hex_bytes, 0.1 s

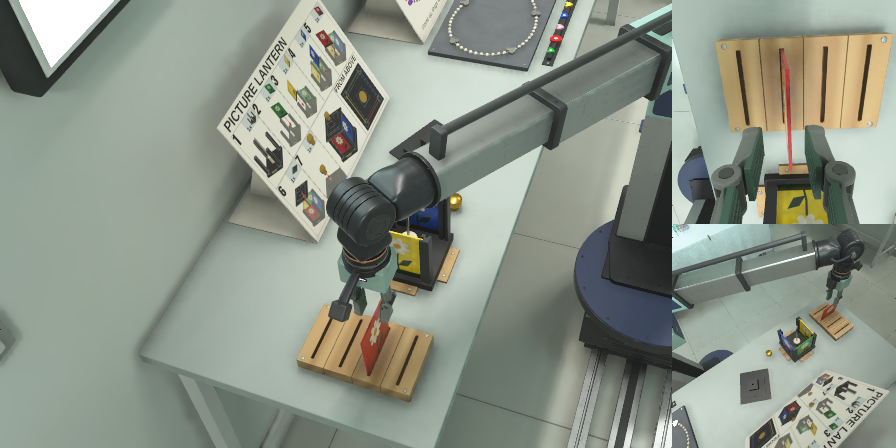R -57 1034 703, 0 100 0, -92 0 39, 30. Camera 1186, -8 76 64, 99 11 0

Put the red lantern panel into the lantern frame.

8017FB869800800800B00
